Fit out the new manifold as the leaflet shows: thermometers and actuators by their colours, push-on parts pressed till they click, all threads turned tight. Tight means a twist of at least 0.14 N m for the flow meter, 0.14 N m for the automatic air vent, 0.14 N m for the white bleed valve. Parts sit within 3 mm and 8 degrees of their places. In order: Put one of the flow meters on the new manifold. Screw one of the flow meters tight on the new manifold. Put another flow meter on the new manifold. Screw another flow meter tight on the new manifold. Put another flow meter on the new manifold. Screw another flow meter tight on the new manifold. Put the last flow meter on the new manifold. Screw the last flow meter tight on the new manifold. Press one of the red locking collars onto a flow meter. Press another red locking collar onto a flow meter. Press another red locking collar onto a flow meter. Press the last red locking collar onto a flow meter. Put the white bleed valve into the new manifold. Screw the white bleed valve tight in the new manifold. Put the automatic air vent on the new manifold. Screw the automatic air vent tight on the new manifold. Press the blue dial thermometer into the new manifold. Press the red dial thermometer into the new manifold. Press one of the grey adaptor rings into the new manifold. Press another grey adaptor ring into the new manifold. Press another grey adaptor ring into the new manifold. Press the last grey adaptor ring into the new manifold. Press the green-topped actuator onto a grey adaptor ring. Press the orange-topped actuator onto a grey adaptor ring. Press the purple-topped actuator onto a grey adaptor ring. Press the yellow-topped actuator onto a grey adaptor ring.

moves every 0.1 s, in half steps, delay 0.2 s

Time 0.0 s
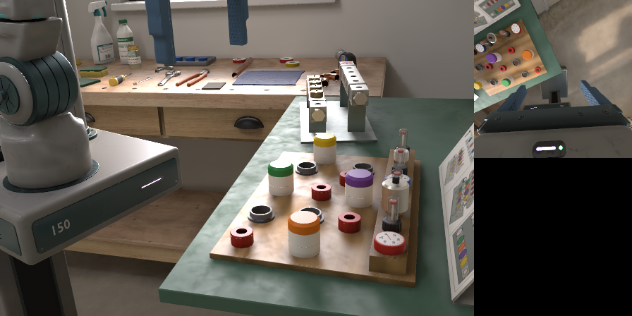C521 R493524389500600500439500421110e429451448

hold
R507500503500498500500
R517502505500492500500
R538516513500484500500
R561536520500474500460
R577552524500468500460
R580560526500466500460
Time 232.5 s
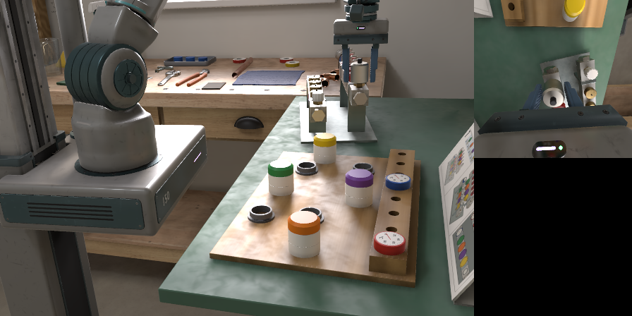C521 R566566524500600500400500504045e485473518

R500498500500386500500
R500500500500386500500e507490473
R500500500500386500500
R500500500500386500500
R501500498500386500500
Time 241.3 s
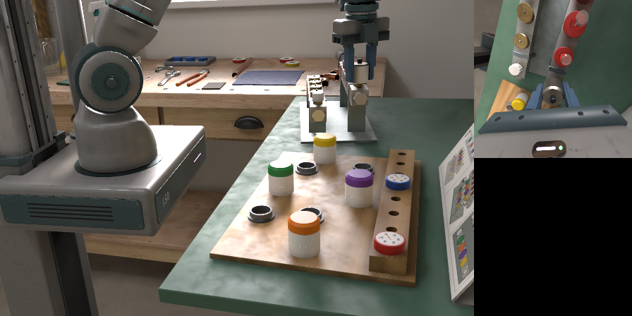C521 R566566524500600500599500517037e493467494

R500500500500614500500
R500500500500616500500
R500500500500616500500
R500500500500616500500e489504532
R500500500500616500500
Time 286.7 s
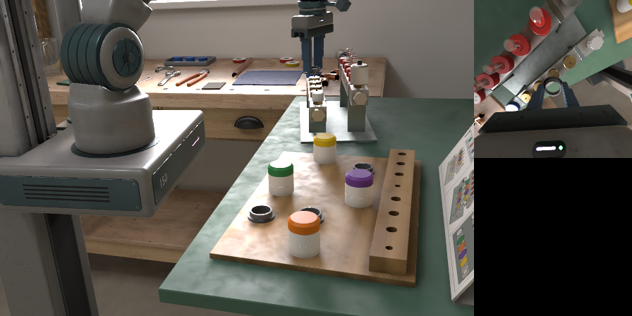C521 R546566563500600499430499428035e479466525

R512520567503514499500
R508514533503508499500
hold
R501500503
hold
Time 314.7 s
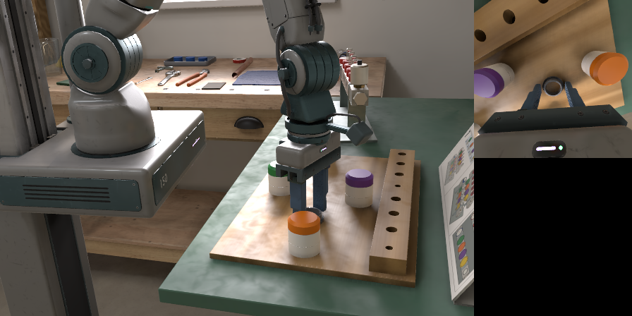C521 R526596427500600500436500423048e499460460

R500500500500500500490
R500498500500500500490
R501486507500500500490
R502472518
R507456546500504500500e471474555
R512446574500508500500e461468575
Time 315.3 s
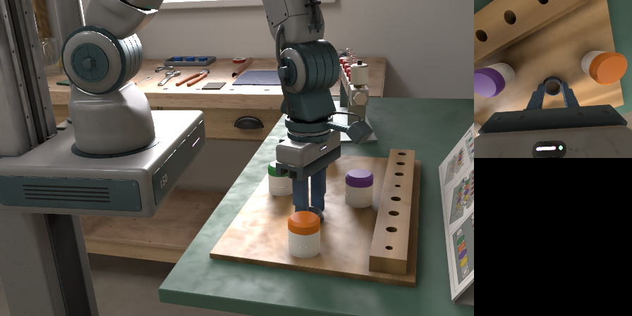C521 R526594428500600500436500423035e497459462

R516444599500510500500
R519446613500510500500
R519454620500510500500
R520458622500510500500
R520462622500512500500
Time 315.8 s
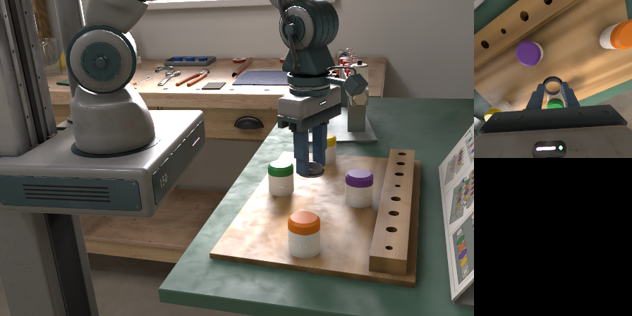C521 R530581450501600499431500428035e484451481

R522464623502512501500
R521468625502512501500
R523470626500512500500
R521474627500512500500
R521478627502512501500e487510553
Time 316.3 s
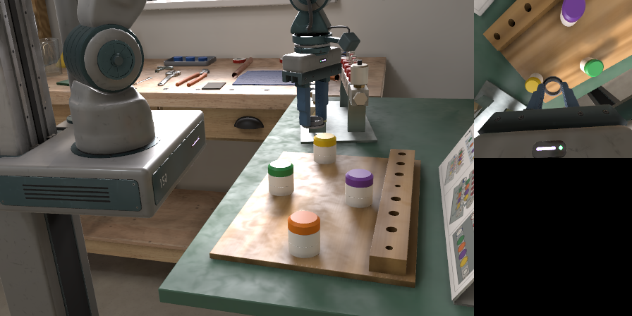C521 R535572482500600499424500435035e474449494

R522480627502512501500
R523482626500512500500
R522486627500512500500
R521494625502512501500
R520506618502512501500
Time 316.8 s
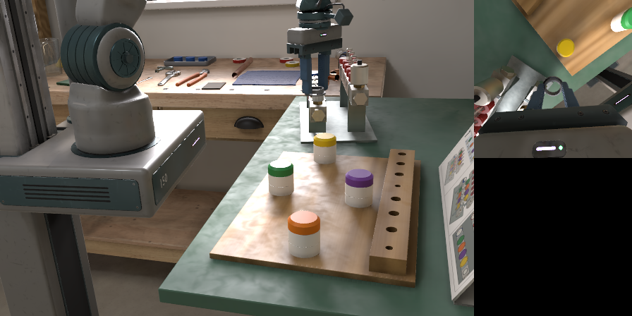C521 R541566515500600499417499444035e472453508

R519516604501510498500
R512524572501506498500
R507526537
R502516512502502501500
hold
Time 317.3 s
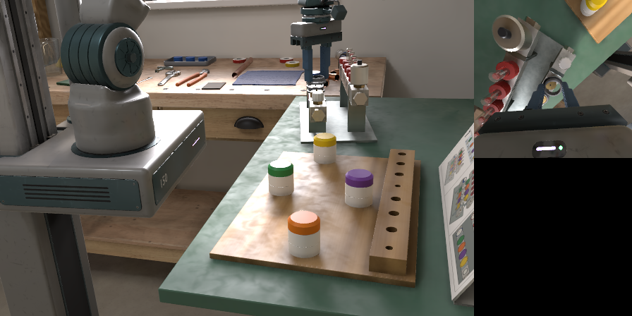C521 R545569541500600499413500451035e476461520

R500500500
hold
hold
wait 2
R501510498
R501522498
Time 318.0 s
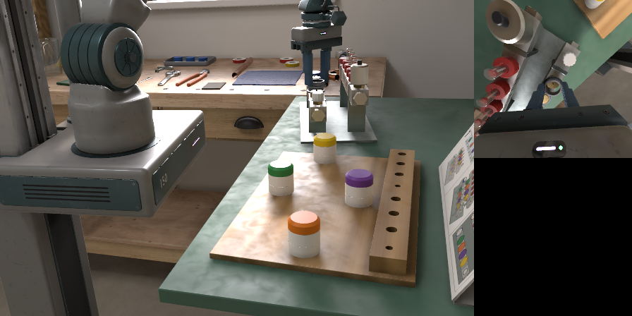C521 R545571542500600500413500451035e476461521

R501530498e507514516
R500530500
R500530500
R501528498
R501528498
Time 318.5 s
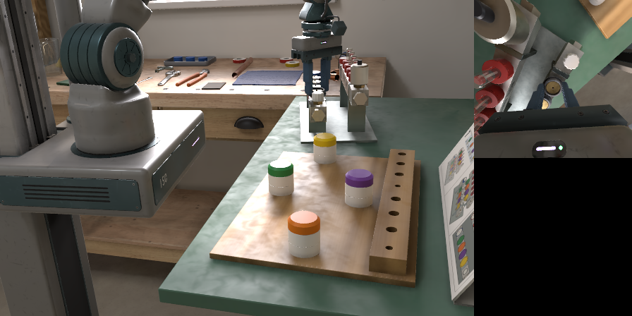C521 R545577542500600499413500451035e478464524

R501536498500500500500
R501536498
R501536498
hold
hold
R501526498
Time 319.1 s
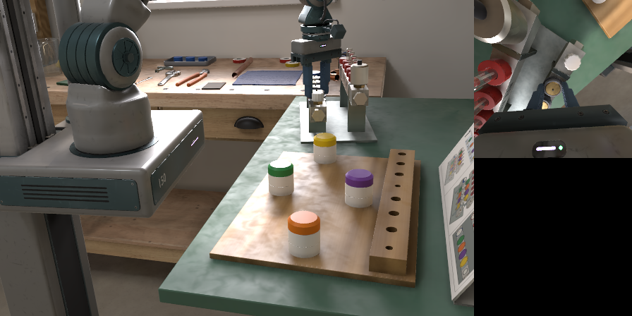C521 R545577542501600500413501451035e478464524

R501516498
R501506498
R501498498
R501496498
hold
hold
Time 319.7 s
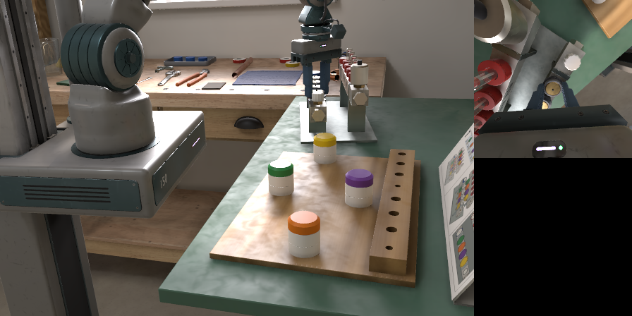C521 R545577542501600500413500451035e478464523

hold
hold
R501496498500500500513
hold
hold
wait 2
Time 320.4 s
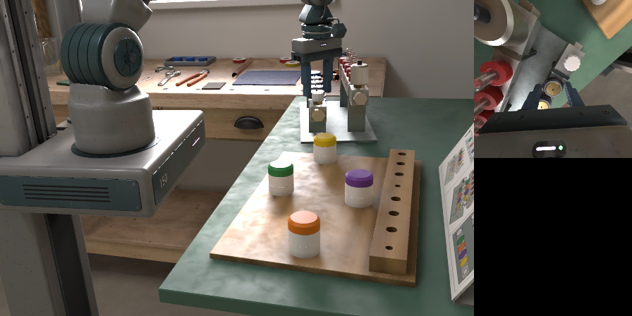C521 R545577541501600500413501451048e478464523

R500500500
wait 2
R497486497
R494470487500496500500
R487454458500488500500
R476452426500480500500
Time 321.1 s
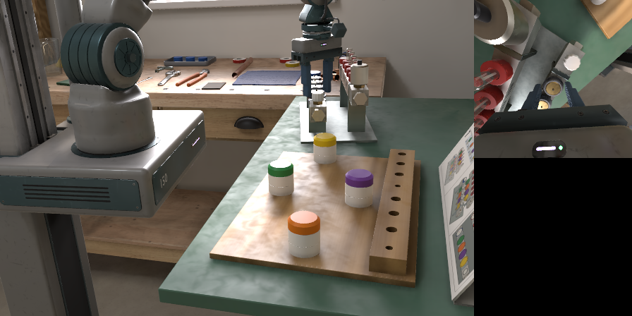C521 R545575541501600500413500451048e477462522

R467464399500474500500
R461482383500470500508
R458498378497468501500
R459506376497466501500
R459514376500466500500
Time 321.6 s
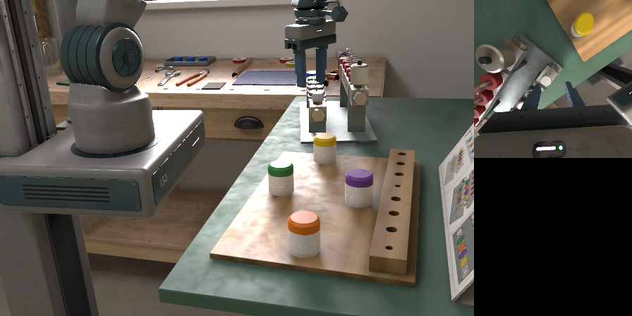C521 R538567519501600500425501434056e470450503

R458518378500468500500
R460522379498468499500
R459526380497466501500
R459530380499468502500e510496463
R461532381500468500500
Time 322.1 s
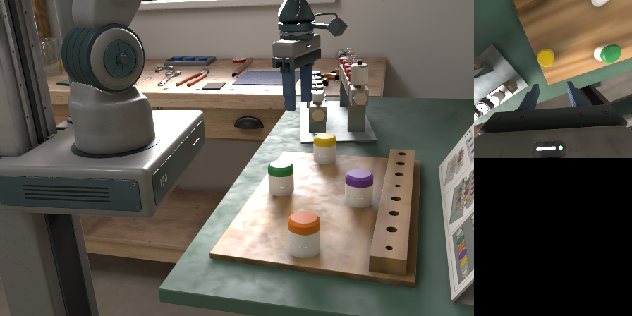C521 R527571487501600500448500415056e469446487

R465536389498470499500
R468536401498472499500
R477532428497480501500
R487524458499488502500
R496512483
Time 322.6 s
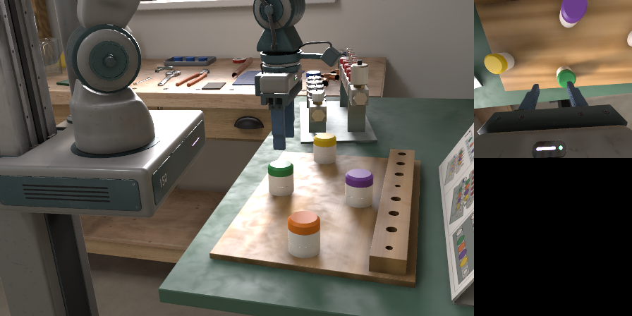C521 R518580459501600500472500404056e475447478

R500504496
hold
hold
R500500500
hold
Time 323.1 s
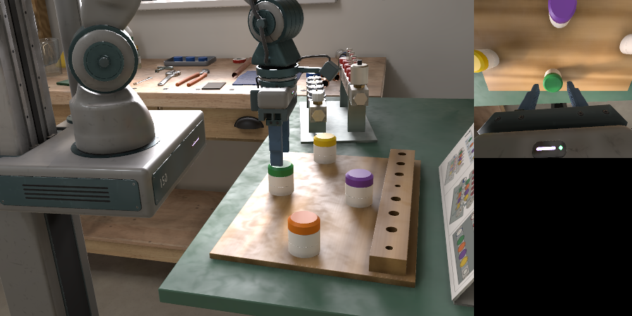C521 R517582455500600500475500403056e477447477

hold
R500510500
R500522500
R501536498
R501544498
R498540499
R500528500
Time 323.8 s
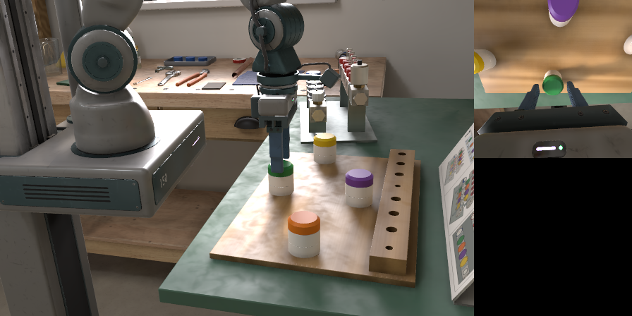C521 R517587455500600500475500403056e485451476

R500512500
hold
hold
R498500499501500498460
R498500499501500498460
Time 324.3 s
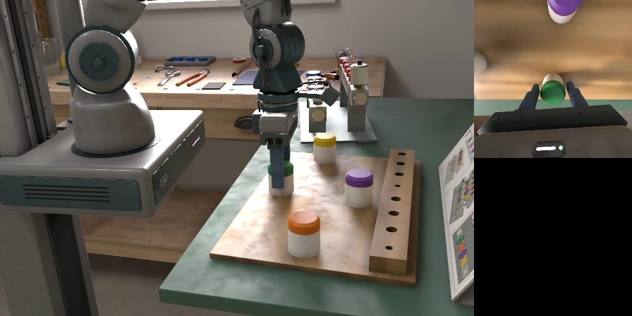C521 R517592455500600500475500403056e488452475

R500500500500500500460
R502500501500500500490
R501498503500500500490
R500486506500500500490
R504472517
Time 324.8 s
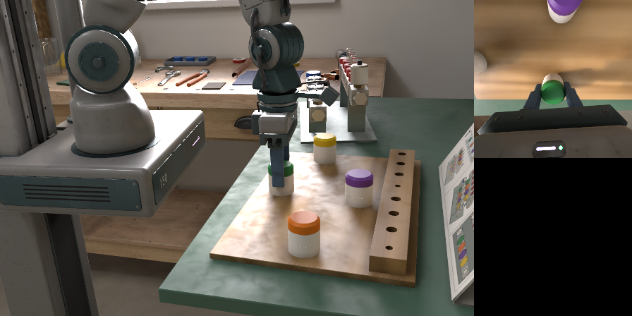C521 R517592455500600500475500403043e488452474

R511456543
R519446572500498500500
R524444596
R528448608500498500500
R530452613
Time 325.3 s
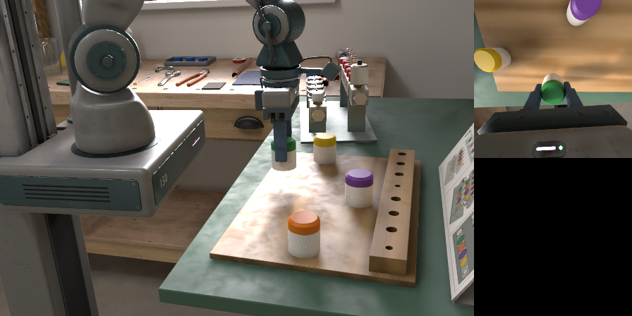C521 R520581469501600500476500403043e476447483

R531456616500498500500e468496541
R531460618
R532462620500498500500
R532464620
R532466620502498501500
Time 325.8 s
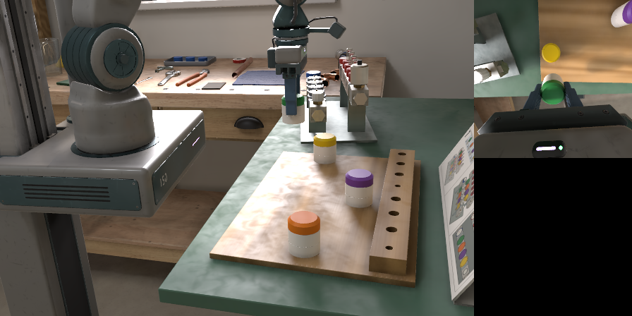C521 R528570499501600499478499403043e468447493

R532468620
R532470620
R532472620500498500500
R532474620e510528560
R533476623e513534563
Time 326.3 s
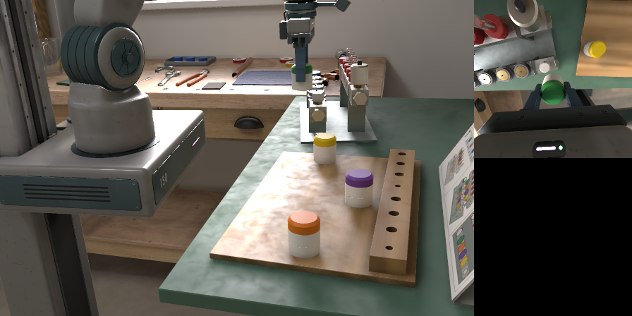C521 R536562530500600499479499402043e470451505

R531476622503498499500e517538561
R534478621
R532482620500498500500
R529490615500498500500
R528498604
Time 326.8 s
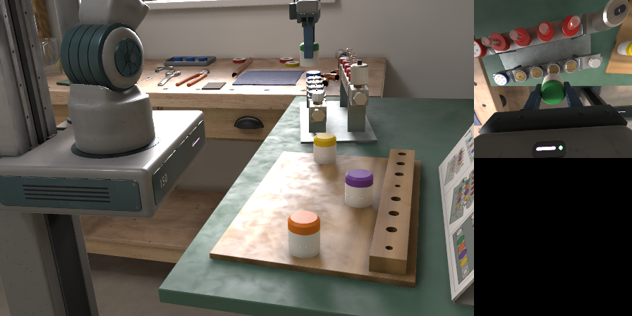C521 R544556562500600499480499402043e475462522

R521506573503498499500
R513512542
hold
R501502503
hold
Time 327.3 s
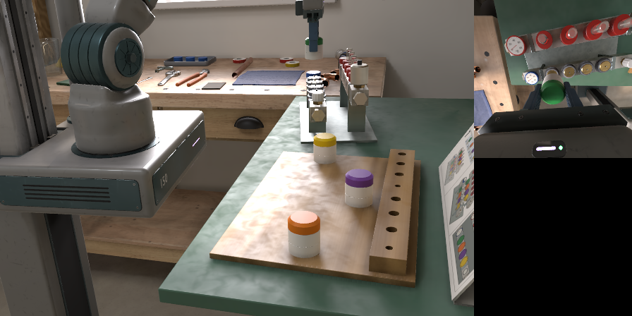C521 R549558579500600499481500402043e480471531

hold
R500500500
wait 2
R498510499
R498526499
R500542500
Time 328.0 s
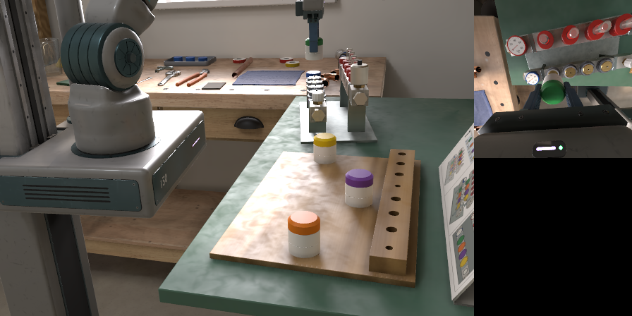C521 R549558579501600500481500402043e480471531

R501552498
R501546498
R501534498
R500526500
R500524500
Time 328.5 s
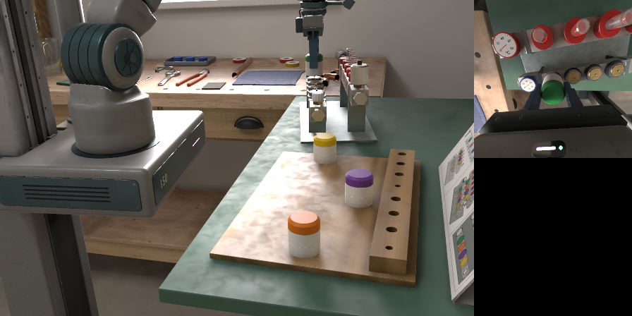C521 R549569579500600500481500402043e482475533

R500522500
R499520497
R499528497
R498536499
hold
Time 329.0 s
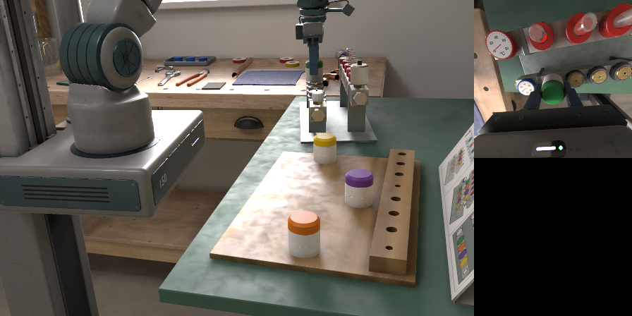C521 R549572579501600501481501402043e483476534

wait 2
R498524499
R498516499
R498506499
R498496499
hold
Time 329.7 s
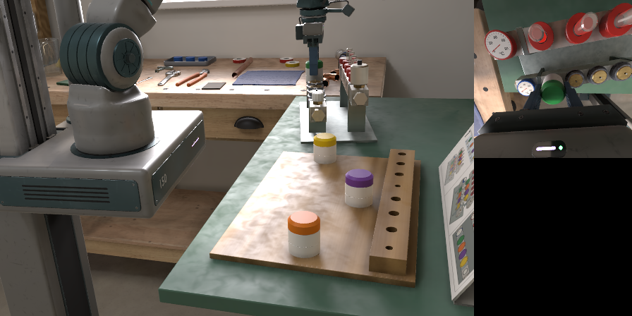C521 R549572579501600500481500402043e483476534

R498494499
hold
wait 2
R498496499499500502513
hold
R501498498
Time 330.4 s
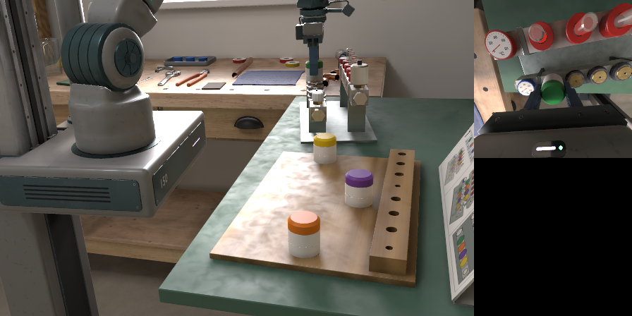C521 R549572579501600500481500402046e483475534

hold
hold
R498500499
hold
hold
hold
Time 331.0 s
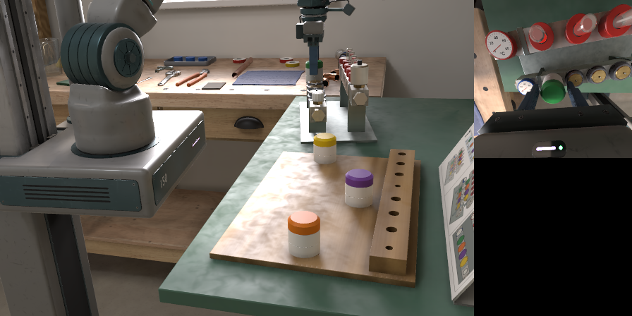C521 R549572579500600500481500402056e483476534

R500484500e492496503
R500466500
R499448497
R498444488
R494456461
R488476428
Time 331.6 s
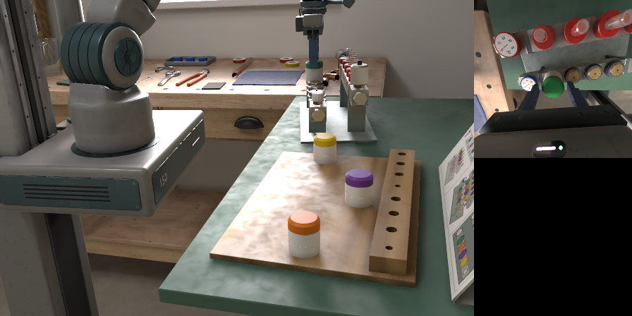C521 R549564579500600500481500402056e481472532

R483490396
R481498376500502500500
R479504369
R477508368
R477510368e480462442
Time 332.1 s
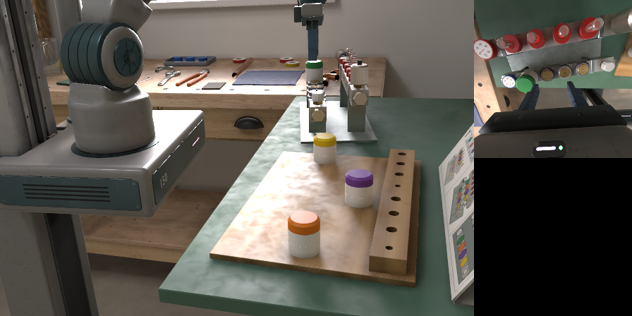C521 R545560556500600500481500402056e475459517

R477512368498502499500
R479512369
R479512369
R479514369499502502500
R479514369
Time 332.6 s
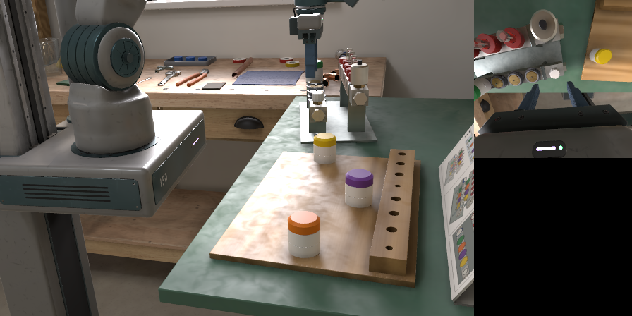C521 R540562521501600500480500402056e471450501

R479516369
R479516369
R478516371498502499500
R478516371
R479518369500502500500
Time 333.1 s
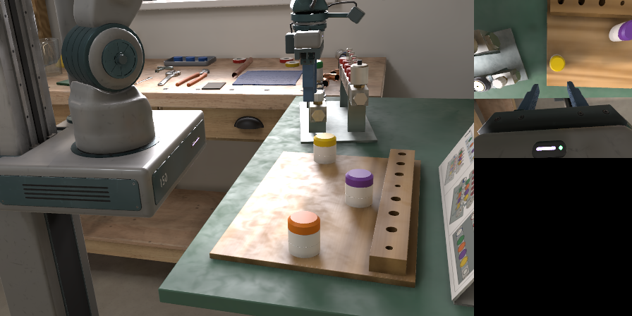C521 R534567487500600500479500402056e471446488

R481520370e521504470
R481520370
R478520371498502499500
R479520369
R479522369
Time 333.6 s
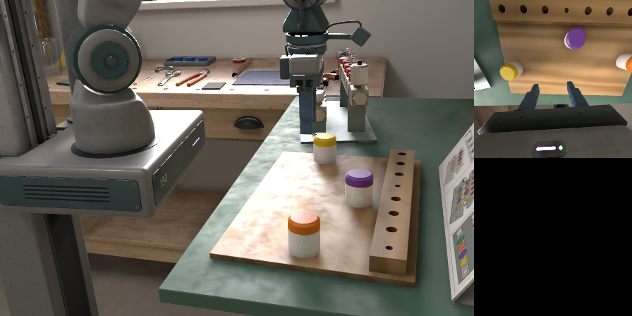C521 R529571454500600500477500403056e476447478

R478522371
R480524372
R480524378500502500500
R482524389
R487522419
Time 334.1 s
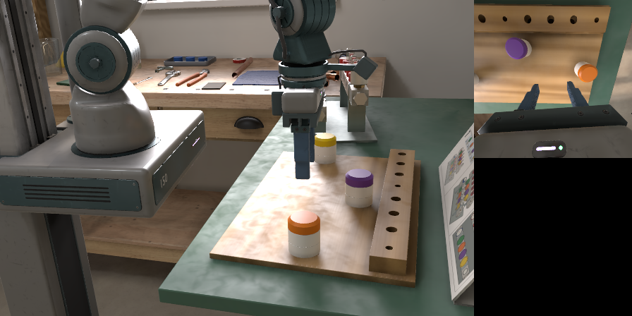C521 R523577420501600500476500403056e487453463

R493516452
R497508480
hold
hold
hold
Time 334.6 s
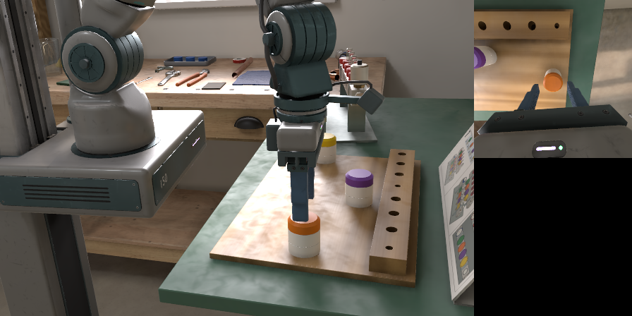C521 R521581405500600500476500403056e491456455

hold
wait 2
R500510500
R500522500e520512499
R500538500e527520491
R502548501e528522483
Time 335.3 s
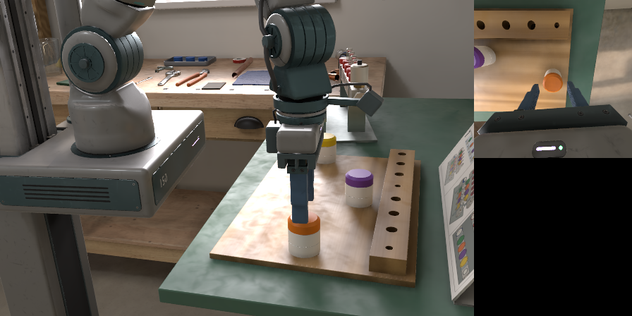C521 R521583405501600500476500403056e493457455

R500542500e521520480
R500528500e514514486
R500514500498500499500e507506494
Re501502498
hold
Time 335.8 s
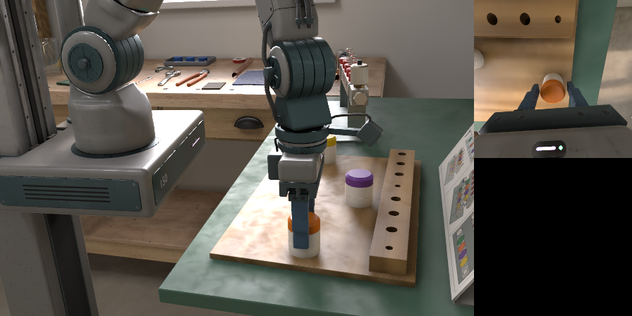C521 R521592405500600500476500403056e498462451

R500498500
hold
hold
R500500500500500500460
R500500500500500500460
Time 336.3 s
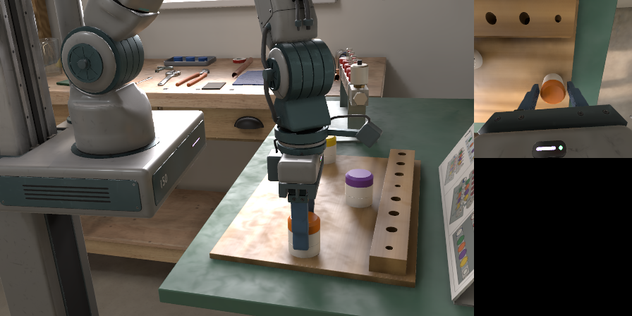C521 R521592405501600499476499403056e498462451

R500500500500500500490
R500500500500500500490
R502494505500502500490
R502484516
R507472542500506500500
R512464574500510500500
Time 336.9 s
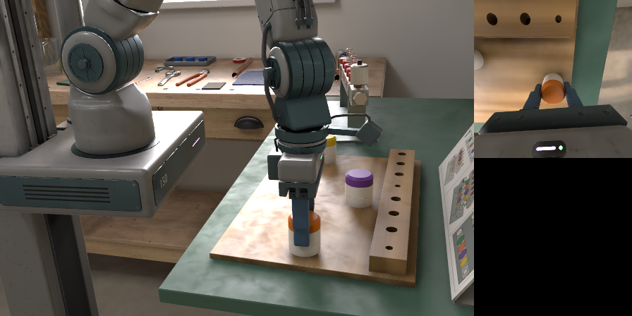C521 R521591406501600499475499403044e497461453

R517460604500514500500
R520462618502518501500
R519464624502518501500
R521466625502518501500
R521468627500518500500e459480576
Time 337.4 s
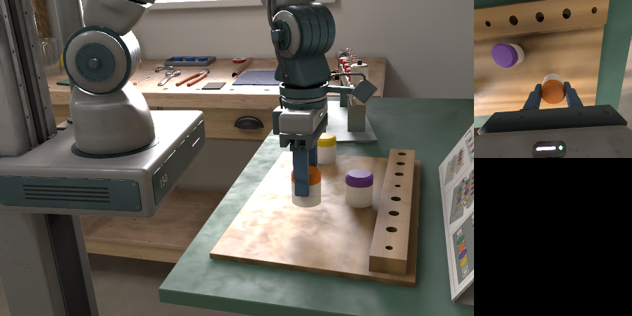C521 R525581432501600499462500407044e488453471

R521470627499518502500
R522472629500518500500
R522472627502518501500
R521472627502518501500
R522472627500520500500
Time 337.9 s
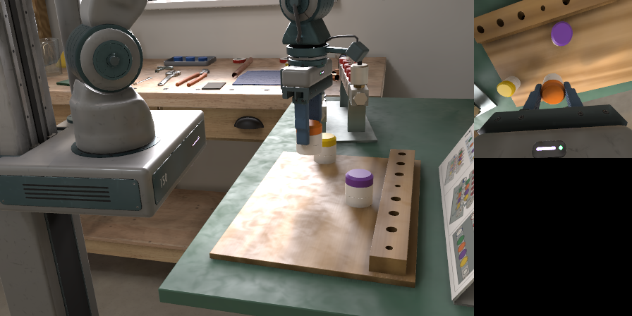C521 R531574465500600499448499415044e477449488

R522474629500520500500
R520474628502518501500e477506551
R522476627503518499500
R522476627501518498500
R522476627500520500500
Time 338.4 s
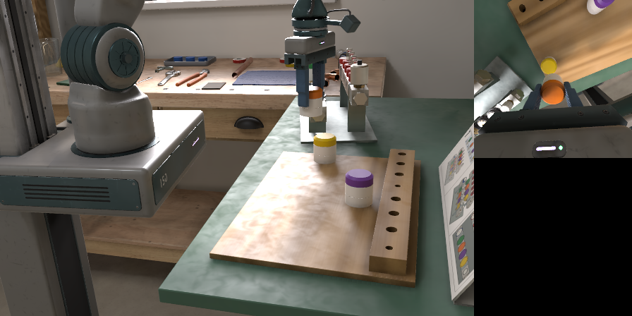C521 R536567498500600499435499424044e470450501

R522476627502520501500
R522478627502518501500
R521480627500518500500e496532563
R520480628501518498500e497536568
R522482629501518498500
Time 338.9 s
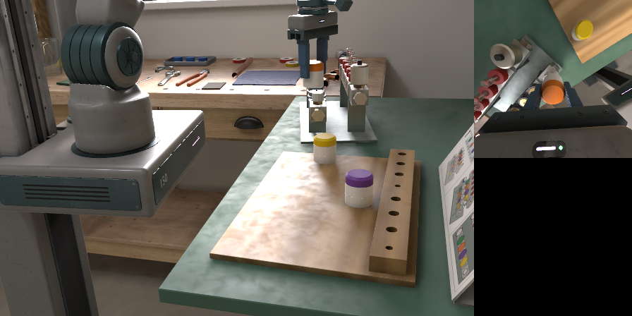C521 R542561531500600499423499437044e469456516

R521484625502518501500
R521488616502518501500
R516492595503514499500
R511498565501508498500
R506502535500504500500
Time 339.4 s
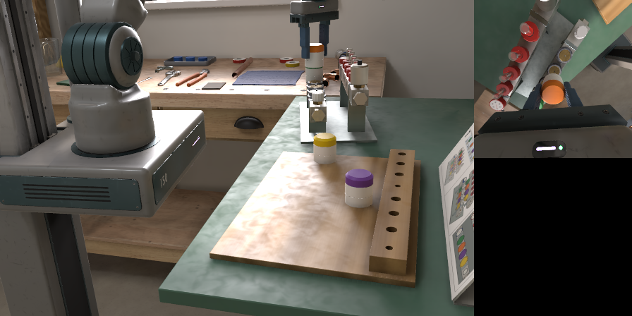C521 R547557562500600499414500449044e471466531

R504500512
hold
R501498498
hold
hold
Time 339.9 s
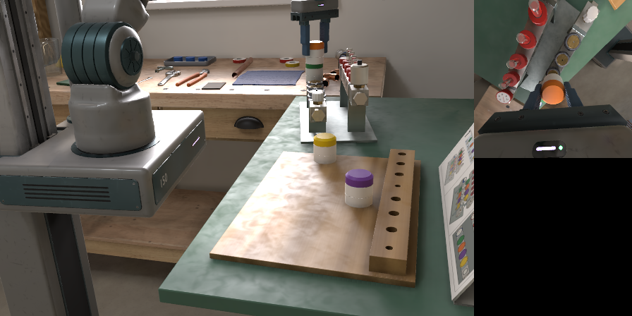C521 R548558567500600499413500451044e472469533

hold
hold
hold
R500516500
R500534500
R499550497500502500500
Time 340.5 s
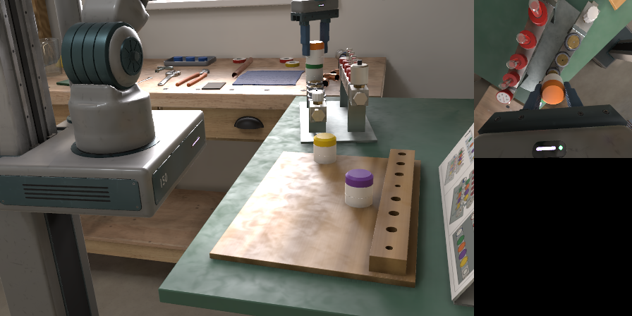C521 R548559567500600499413500451044e472469534

R501554498
R499546497e505518515
R500536500e503516514
R500528500
R500526500
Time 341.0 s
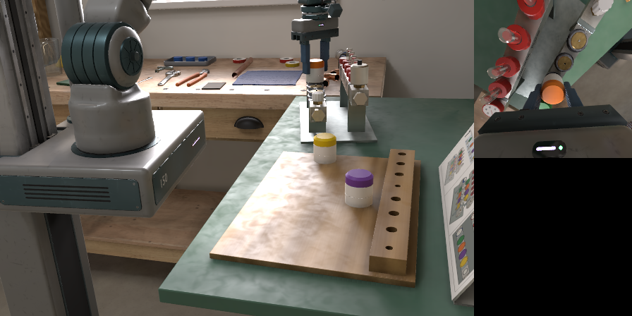C521 R548571567500600499413500452044e474474537

R500528500
R500536500
R500538500
hold
hold
